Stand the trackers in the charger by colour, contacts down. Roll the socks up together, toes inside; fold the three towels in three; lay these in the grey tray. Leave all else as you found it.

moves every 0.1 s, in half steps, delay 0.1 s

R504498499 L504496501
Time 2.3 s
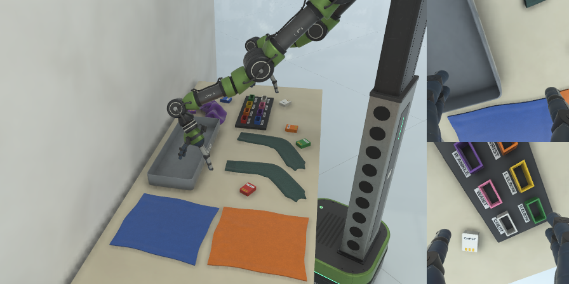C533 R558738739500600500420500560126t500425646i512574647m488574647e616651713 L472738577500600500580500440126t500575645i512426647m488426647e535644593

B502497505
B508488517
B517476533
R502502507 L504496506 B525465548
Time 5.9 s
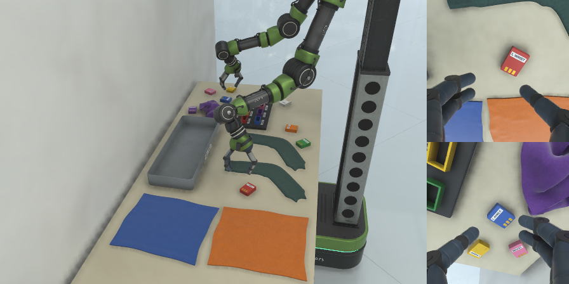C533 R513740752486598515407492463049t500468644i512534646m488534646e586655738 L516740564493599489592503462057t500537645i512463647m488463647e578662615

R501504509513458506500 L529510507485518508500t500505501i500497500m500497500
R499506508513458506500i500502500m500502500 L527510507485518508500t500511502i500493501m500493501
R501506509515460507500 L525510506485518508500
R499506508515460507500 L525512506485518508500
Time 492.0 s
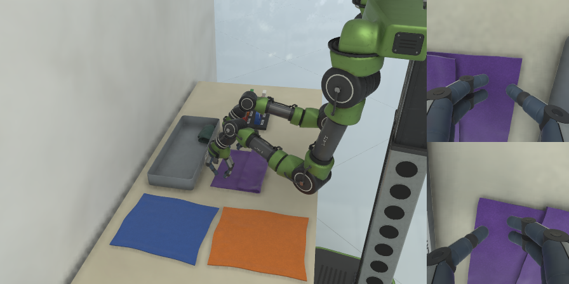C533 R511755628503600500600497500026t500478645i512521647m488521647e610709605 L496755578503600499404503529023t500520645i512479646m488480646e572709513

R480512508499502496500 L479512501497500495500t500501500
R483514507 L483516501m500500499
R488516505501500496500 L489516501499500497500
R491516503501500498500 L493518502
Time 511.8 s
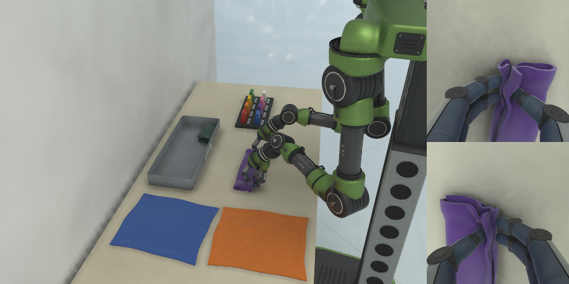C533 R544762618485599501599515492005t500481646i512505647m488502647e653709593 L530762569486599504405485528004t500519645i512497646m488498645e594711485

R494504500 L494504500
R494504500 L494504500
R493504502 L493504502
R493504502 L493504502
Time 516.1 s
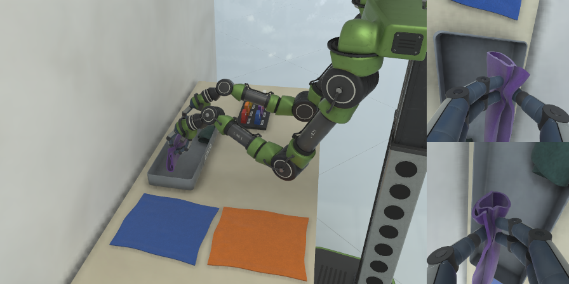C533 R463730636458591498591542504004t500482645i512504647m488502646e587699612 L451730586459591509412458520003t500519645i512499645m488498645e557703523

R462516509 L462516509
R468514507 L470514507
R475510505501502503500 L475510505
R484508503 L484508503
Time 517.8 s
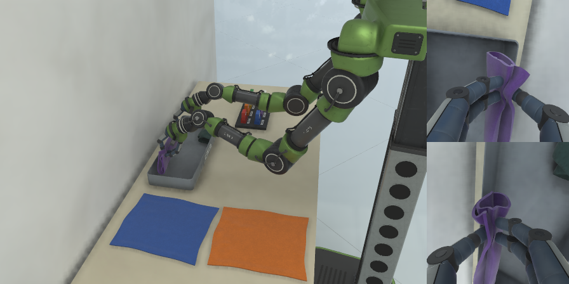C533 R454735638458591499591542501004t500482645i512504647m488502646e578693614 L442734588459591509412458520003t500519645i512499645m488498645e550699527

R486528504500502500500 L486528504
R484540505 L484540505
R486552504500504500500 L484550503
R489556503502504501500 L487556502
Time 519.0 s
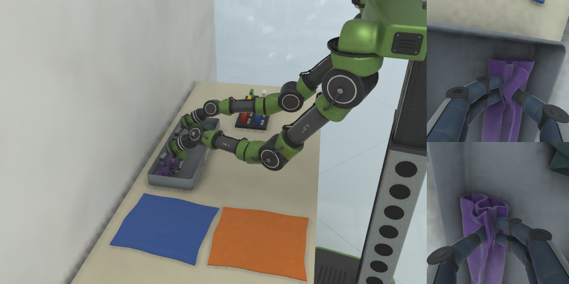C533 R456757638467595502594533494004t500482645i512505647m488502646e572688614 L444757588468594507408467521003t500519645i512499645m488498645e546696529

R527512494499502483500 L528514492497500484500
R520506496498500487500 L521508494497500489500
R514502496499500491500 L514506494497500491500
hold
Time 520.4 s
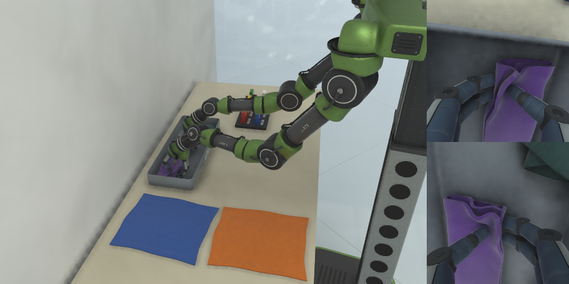C533 R461760636482598501598518495021t500478645i512517647m488516646e571687614 L449759587482598504404482522021t500522645i512484646m488483646e545695529

R509496497500500494500 L509498497497500495500m500497500
R509496497500500494500 L509498499497500495500
R508496496500500494500 L507496498498500493500
R507496498500500494500 L507496498500500494500
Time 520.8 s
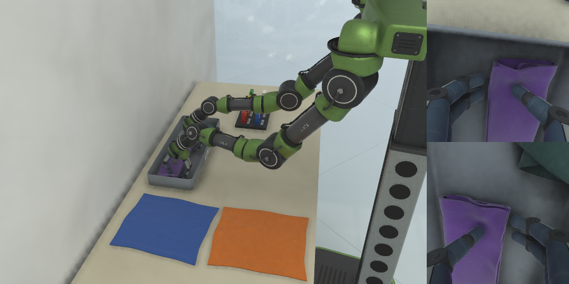C533 R462759636485599501599515495036t500473646i512526647m488526646e570687614 L450759587485599503404485522036t500527646i512474647m488475646e545695530

R507496498
L505496497
R507496498501500498500 L505496497499500497500
R507496498499500496500 L507496498499500496500
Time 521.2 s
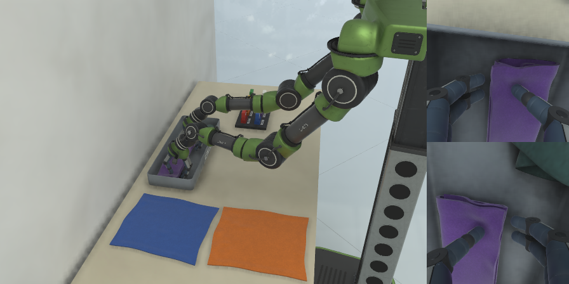C533 R463759636488599501599512495036t500473646i512526647m488526646e570686614 L451759586488599503403488522036t500527646i512474647m488475646e544695530

R509492497500500494500 L509492499498500493500
R511488497499500491500 L511490497499500491500
R516486495499500489500 L514484496497500489500
R518480495499500489500 L518480495497500489500
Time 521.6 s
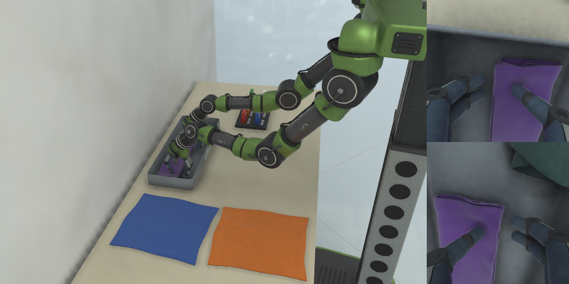C533 R464758636491600500600509495036t500473646i512526647m488526646e569686614 L452758586491600502403491522036t500527646i512474647m488475646e544694530

R516474495501500492500 L516472495
R514466496 L514464496
R514450496501498503500 L514452496501498504500
R516438497501496511500 L516440497503496511500
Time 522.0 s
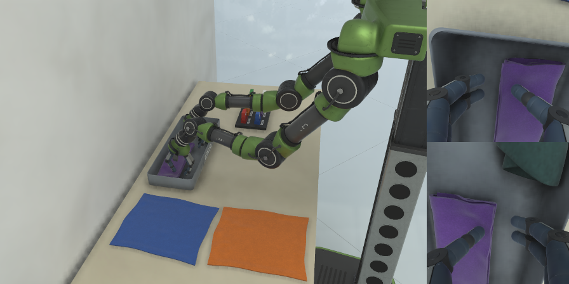C533 R467755635496600500600504495036t500473646i512526647m488526646e570687614 L454754586496600501403496522036t500527646i512474647m488475646e544695530

R518430495501494517500 L520432496503494516500
R523428495500494521500 L523428495504494520500
R523436495500494519500 L521438494503494518500
R520450496499494516500 L518450495503494516500
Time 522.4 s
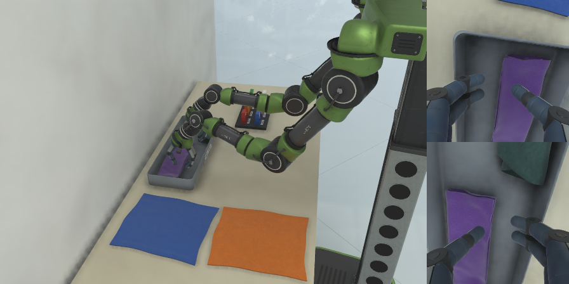C533 R469744634488599501599512498036t500473646i512526647m488526646e577693612 L457744585488599503403488520036t500527646i512474647m488475646e549698527

R513470498 L511470497
R507486498 L507486498
R503494499
L503496499
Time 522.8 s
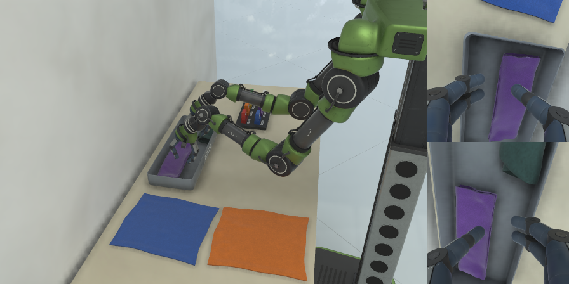C533 R471738634481598500598519500036t500473646i512526647m488526646e582696612 L459738585482598504403481517036t500527646i512474647m488475646e553700526

hold
hold
B499502500
B495507500
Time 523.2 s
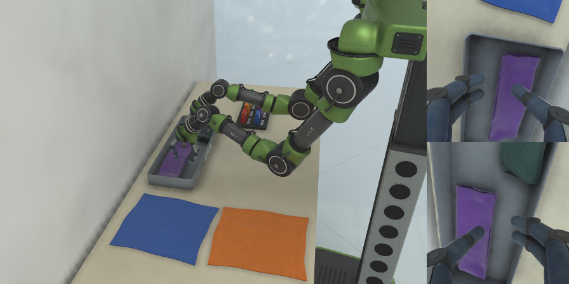C533 R471738634481598500598519501036t500473646i512526647m488526646e582696612 L459738585481598504403481517036t500527646i512474647m488475646e553701526

B490514500
B486521500
B481528500
B476535500
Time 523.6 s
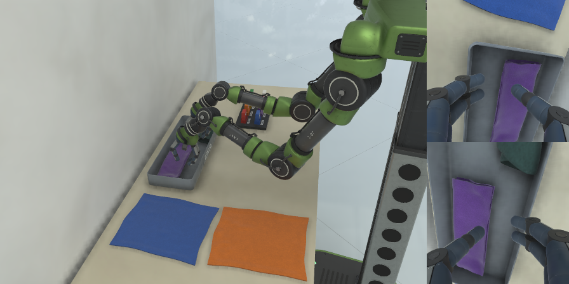C533 R472738628481598499598519500036t500473646i512526647m488526646e583697605 L460738579481598503403481517036t500527646i512474647m488475646e554701519

B472541500
B469545500
B466549500
B464553500
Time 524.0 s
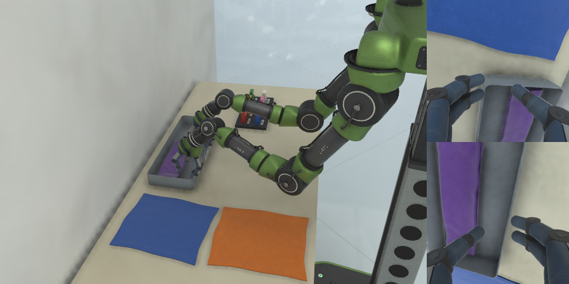C533 R476738607481598500598519501036t500473646i512526647m488526646e587696585 L464738558482598503403481517036t500527646i512474647m488475646e558701499

B463555501
B462556501
B461557500
B461557500
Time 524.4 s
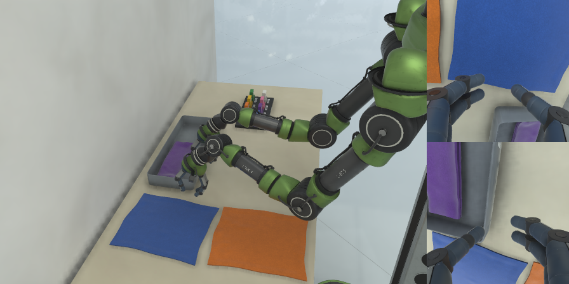C533 R481738578481598500598519501036t500473646i512526647m488526646e592696556 L469738529482598503403481517036t500527646i512474647m488475646e563701470

B462556500
B464553500
B467549500
B469545500
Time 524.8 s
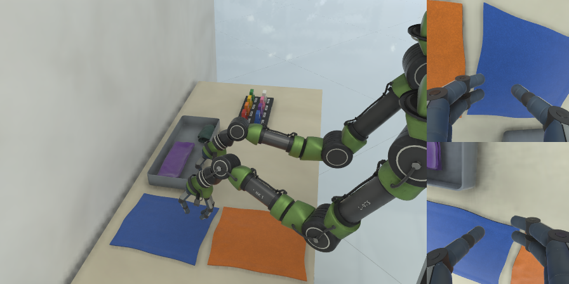C533 R487738549481598500598519501036t500473646i512526647m488526646e598696527 L475738499482598504403481517036t500527646i512474647m488475646e569701441

B472540500
B477534500
B481528501
B485521500
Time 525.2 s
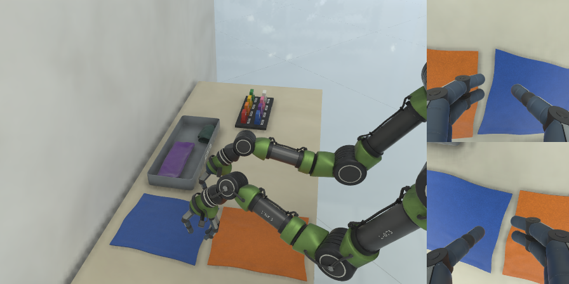C533 R490738529481598500598519501036t500473646i512526647m488526646e602696506 L478738480482598504403481517036t500527646i512474647m488475646e572700420

B490514500
B496507500
hold
hold
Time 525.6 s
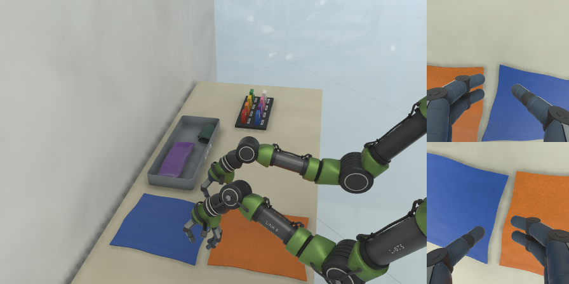C533 R492738519481598500598519501036t500473646i512526647m488526646e603696498 L480738470481598504403481517036t500527646i512474647m488475646e574700412

hold
hold
hold
hold
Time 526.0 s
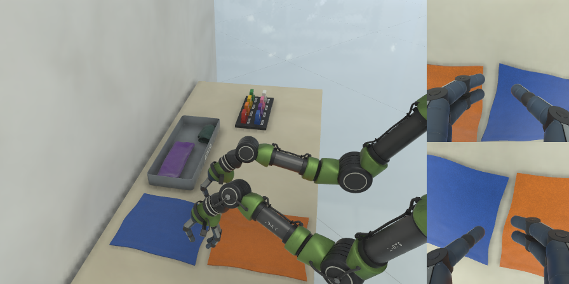C533 R492738520481598499598519501036t500473646i512526647m488526646e603696498 L480738471482598503403481517036t500527646i512474647m488475646e574701412

hold
hold
hold
hold
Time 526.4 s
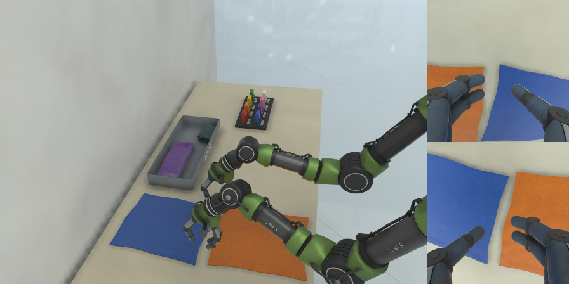C533 R492738520481598500598519501036t500473646i512526647m488526646e603696498 L480738470482598504403481517036t500527646i512474647m488475646e574701412

hold
R507498498 L507498498
R515498499 L513500498
R530500497500502500500 L528500497500502500500
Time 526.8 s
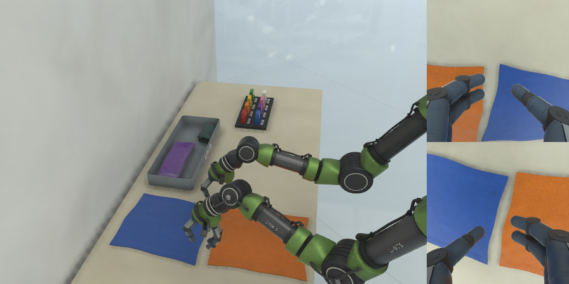C533 R492738520481598500598519501036t500473646i512526647m488526646e603696498 L480738470481598504403481517036t500527646i512474647m488475646e574701412

R547502496501504498500 L548502494
R571504495501506498500 L572504492499504497500
R590504493501506496500 L592506490499504496500
R605508494501508496500 L603510487497504495500
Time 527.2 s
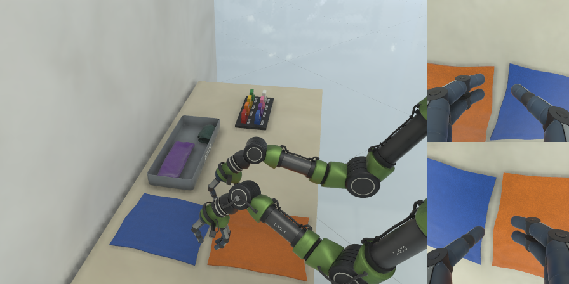C533 R500739519482598500598518499036t500473646i512526647m488526646e609700497 L488738470482598504403482518036t500527646i512474647m488475646e579703410

R611510494500508494500 L611512487497504495500
R614512492500508494500 L612514486498504493500
R612514492500506494500 L611514487
R612516492500506494500 L611516487498502493500
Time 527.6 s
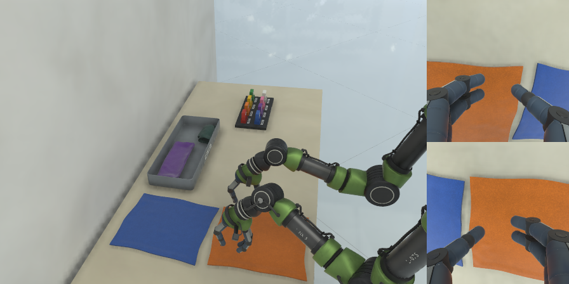C533 R518740518484599501599516494036t500473646i512526647m488526646e623707493 L506740468485599503403485520036t500527646i512474647m488475646e589708403

R612516492499506491500 L613518488498500493500
R612518492499506491500 L611518487499498491500
R612520492499506491500 L612520486499498491500
R610524491499504491500 L609524487499498491500
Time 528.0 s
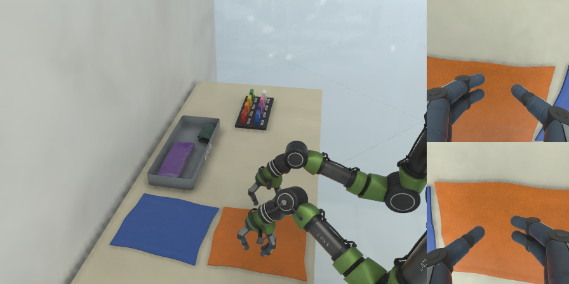C533 R537743517488599501599512491036t500473646i512526647m488526646e638711490 L524743466488599502403488520036t500527646i512474647m488475646e599711396

R610526491499504489500 L609528487499498491500
R606530490499504489500 L607532486497498489500
R602534489499504489500 L604534485497498489500
R592538490499504489500 L593536486497496489500
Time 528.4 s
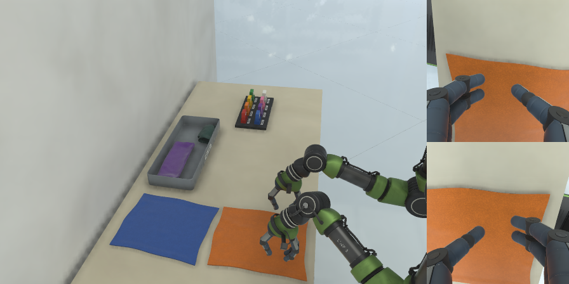C533 R554748516493600501599507488036t500473646i512526647m488526646e653712485 L542748464493600501402493519036t500527646i512474647m488475646e606712388

R581538490499504489500 L580538486499496489500
R563542493 L562540489499498491500
R546544494500502494500 L545542489
R529544495 L530542493499500496500
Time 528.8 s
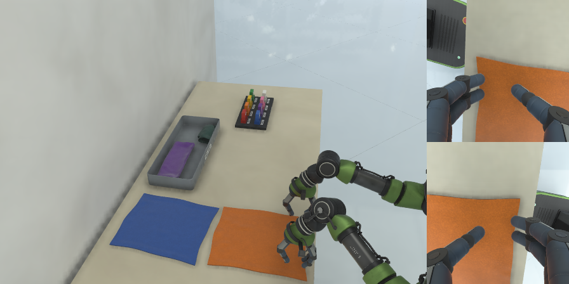C533 R567754514498600500599502486036t500473646i512526647m488526646e664711481 L555755462498600500402498518036t500527646i512474647m488475646e610712382

R518540495 L518540495
R511534497 L511534497
R507528498 L507528498
R503520499 L503520499
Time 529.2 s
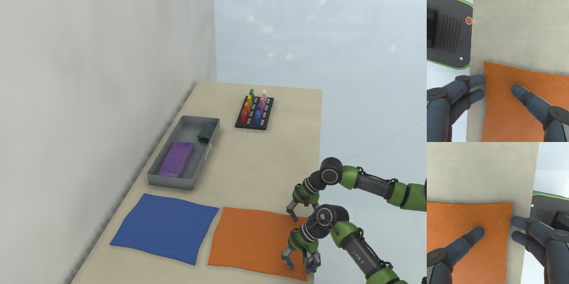C533 R570761514500600500599500486036t500473646i512526647m488526646e667711479 L558761461500600500402500518036t500527646i512474647m488475646e611712380

R503512499 L503514499
hold
R501502498
hold
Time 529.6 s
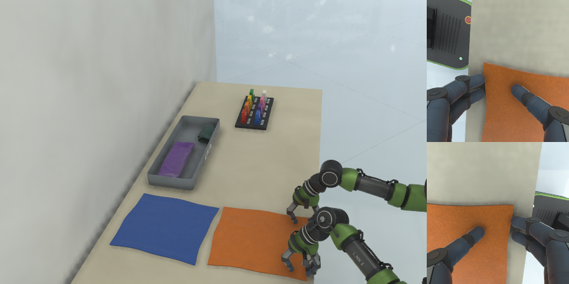C533 R570763514500600500599500486036t500473646i512526647m488526646e668711479 L558763461500600500402500518036t500527646i512474647m488475646e611712379

hold
R503504499499500502500t500505500i500496500m500496500 L501504498501500503500t500496500i500504500m500504500
Ri500495500m500495500 L503506499501500504500t500495500i500505500m500505500
R503504499499500502500t500505500i500495500 L503506499t500495500
Rt500505500i500495500m500495500 Lt500495500i500505500m500505500
Rt500505500i500495500m500495500 Lt500495500i500505500m500505500
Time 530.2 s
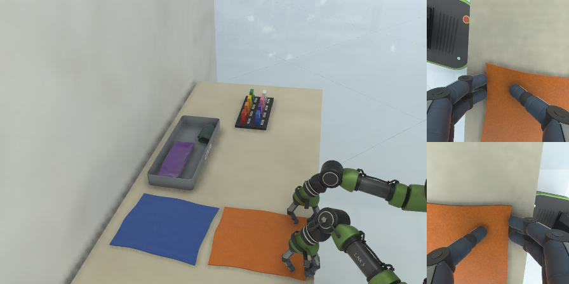C533 R570763514498600500599502486028t500477646i512522647m488522646e668711479 L558763461498600501402498518028t500524645i512478647m488479646e611712379

Rt500505500i500495500m500495500 Lt500495500i500505500m500505500
Rt500505500i500495500m500495500 Lt500495500i500505500m500505500
Rt500505500i500495500m500495500 Lt500496500i500505500m500505500
Rt500505500i500495500m500495500 Lt500496500i500505500m500505500
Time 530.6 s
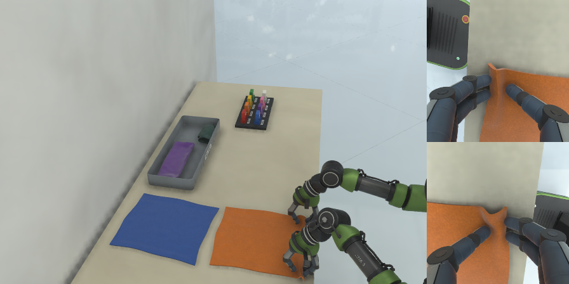C533 R570763514498600500599502486017t500482646i512516647m488517647e668710479 L558763461497600501402497518018t500519645i512483647m488484647e611712379

Rt500505500i500495500m500495500 Lt500496500i500505500m500505500
Rt500505500i500495500m500495500 Lt500496500i500505500m500505500
Rt500505500i500495500m500495500 Lt500496500i500505500m500505500
Rt500505500i500494500m500495500 Lt500496501i500505500m500505500
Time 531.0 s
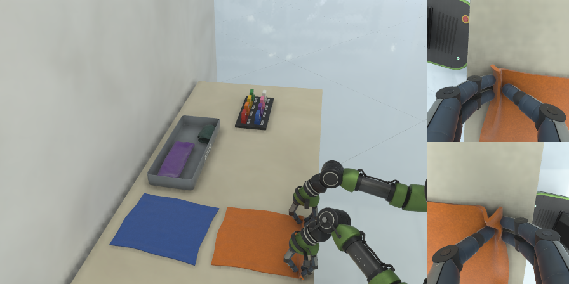C533 R570763514498600500599502486007t500487645i512511647m488511647e668711479 L558763461497600501402497518008t500514645i512489647m488490647e611712379

Rt500499500i500493499m500494500 Li500506500m500505500
Rt500499500i500492499m500494500 Lt500501500i500506499m500506499
Ri500491498m500493499 Li500507499m500507499
R503506499i500494499m500493499 Lt500498499i500502499m500502499
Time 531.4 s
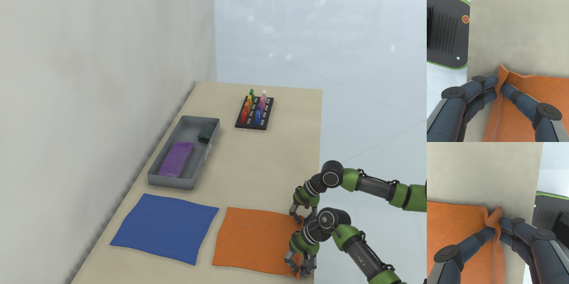C533 R570763514498600500599502486004t500487646i512509648m488507648e668710479 L558763461497600501402497518003t500513646i512493648m488493647e611712379

Rt500507498i500493497m500495498 Lt500492498i500505498m500504498
Rt500512495i500490495m500491495 Lt500487496i500508496m500508496
Rt500516493i500487493m500489494 Lt500485494i500511495m500511495
hold
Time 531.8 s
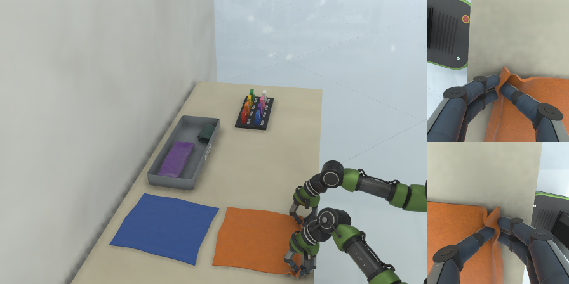C533 R570763514498600500599502486001t500487646i512507648m488504647e669710479 L558763461497600501402497518000t500512645i512495647m488495647e611712379

Li500510495
Lm500510495
hold
R501500498500500500500 L501502498
R498496499 L501498498
R494488500499498502500 L496488501500500500500
R487474502499494502500 L489474503499502502500
R479460506501494503500 L479460506
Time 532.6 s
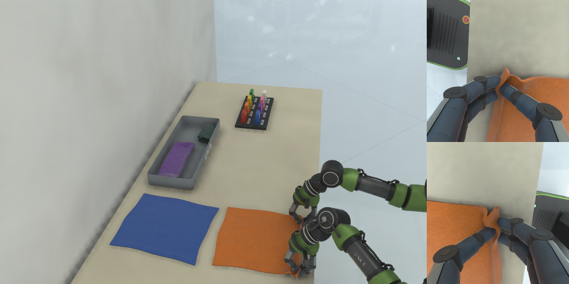C533 R570763514498600500599502487001t500488645i512507647m488504647e668711479 L558763461497600500402497518000t500511645i512495646m488495647e611712379

R470450507 L470450507
R463446509 L463446509
R456446511500498500500 L456446511
R450452511 L450452511500502500500
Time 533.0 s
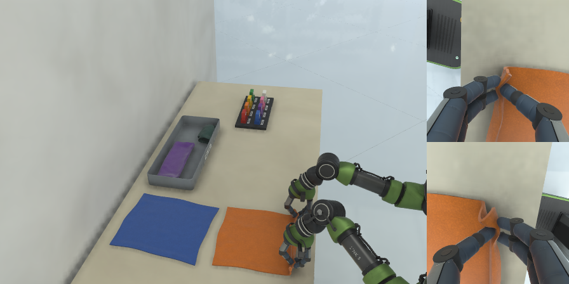C533 R564755515497600501599503489001t500488645i512507647m488504647e664711480 L552755463497600501402497519000t500511645i512495646m488495647e610712382

R445456514 L445458514
R441466513499500497500 L441468515501500498500
R436476515 L436478515499500497500
R436492515499500496500 L434492515499500496500
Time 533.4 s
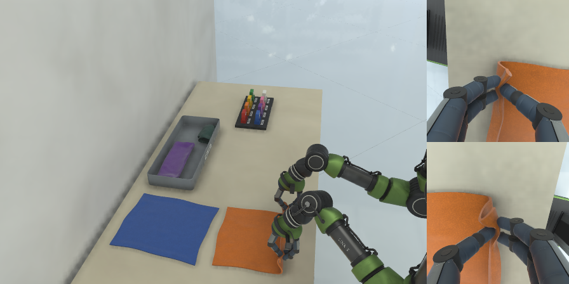C533 R555748518498600500599502490001t500488645i512507647m488504647e654712485 L543748465498600501402498519000t500511645i512495646m488495647e606712388

R436508515 L436508515
R441522515 L441522515
R446532512501500498500 L448532513500500500500
R457536509 L457536509
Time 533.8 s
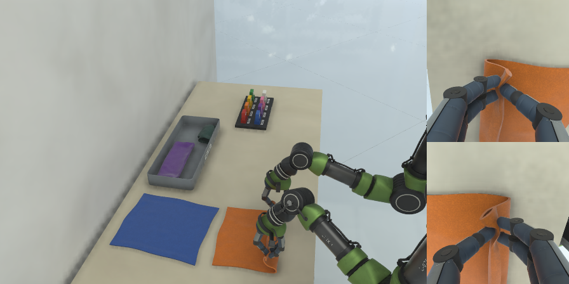C533 R545750520500600500599500490001t500488645i512507647m488504647e643711489 L533750468500600500402500519000t500511645i512495646m488495647e601711395

R466538508 L466538508
R475534505 L475534505
R482530503 L482530503
R489522503 L489524501
